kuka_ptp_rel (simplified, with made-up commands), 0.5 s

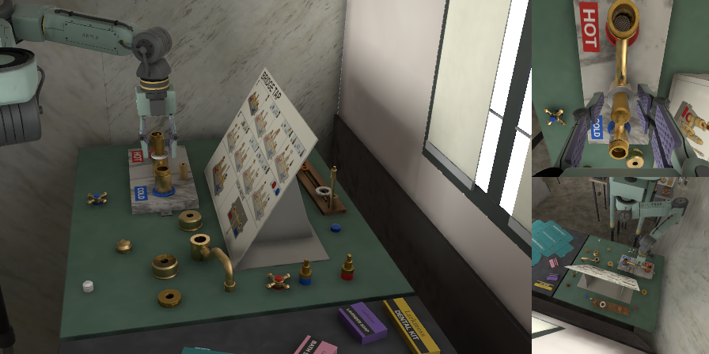R joints -104 104 85 133 -103 -84 61, 509 203 846, 0 0 -100, 100 1 0, 48. Torso joints 612. Base. Camera 427 -1116 1456, 22 86 -46, 97 -24 2

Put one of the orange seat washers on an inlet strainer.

PTP_REL {A1 -0.43, A2 1.21, A3 -4.12, A4 -0.99, A5 -3.67, A6 -2.38, A7 0.65}
